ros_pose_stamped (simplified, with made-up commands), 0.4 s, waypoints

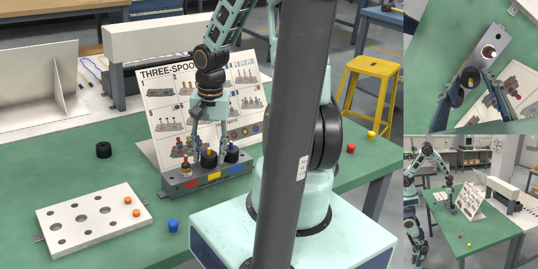R 419 -83 87, 0 -1 -100, 65 76 -1, 55. Base. Camera -368 431 695, 73 -46 -50, -52 -86 2
pose: {position: {x: 0.4190, y: -0.0828, z: 0.0872}, orientation: {x: 0.346, y: 0.938, z: -0.006, w: 0.002}}
gripper: {position: 0.0551}
base: {forward: 0.0000, left: 0.0000, turn_left: 0.000}

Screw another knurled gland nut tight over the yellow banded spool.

pose: {position: {x: 0.4188, y: -0.0830, z: 0.0871}, orientation: {x: 0.350, y: 0.937, z: -0.006, w: 0.001}}
gripper: {position: 0.0160}
base: {forward: 0.0000, left: -0.0002, turn_left: 0.000}
